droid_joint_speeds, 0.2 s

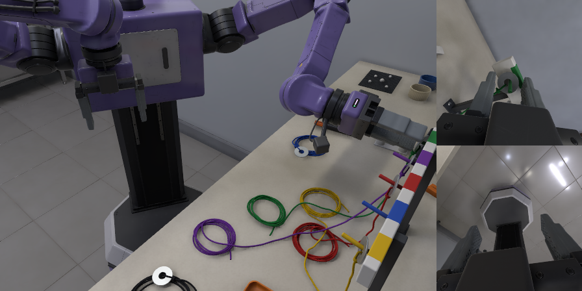R joints 137 37 72 121 97 99 -134, 350 -79 160, 0 0 -100, 0 -100 0, 94. L joints 140 52 30 115 -127 -98 -161, 611 416 183, 75 65 -12, 46 -38 80, 41. Torso joints 603. Camera 968 -48 525, -77 23 -60, 29 96 0

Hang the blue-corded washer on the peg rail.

[0.00, 0.00, 0.00, 0.01, 0.00, 0.00, 0.00, 0.00, 0.25, 0.15, 0.07, 0.44, 0.49, -0.36, 0.18, 0.56, 0.000]
